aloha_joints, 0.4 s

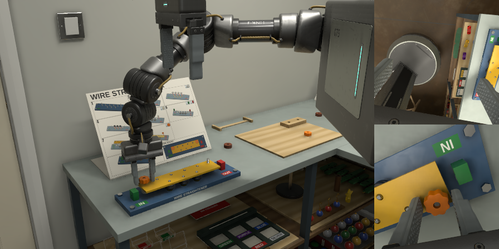R joints 94 11 -129 72 -54 15 -143, 604 -176 61, 0 0 -100, 89 46 0, 39. L joints 149 10 -127 106 -49 49 -145, 457 107 443, 0 0 -100, 50 -87 0, 110. Torso joints 736. Base. Camera 396 734 554, 8 -94 -33, -100 -7 -3
[2.606, 0.172, -2.224, 1.853, -0.857, 0.863, -2.533, 1.00, 1.642, 0.192, -2.251, 1.261, -0.947, 0.254, -2.496, 0.35, 0.736, 0.000, 0.000, 0.000]

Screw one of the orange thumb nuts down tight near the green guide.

[2.607, 0.172, -2.224, 1.853, -0.857, 0.863, -2.533, 1.00, 1.641, 0.192, -2.252, 1.257, -0.945, 0.261, -2.502, 0.16, 0.736, 0.000, 0.000, 0.000]
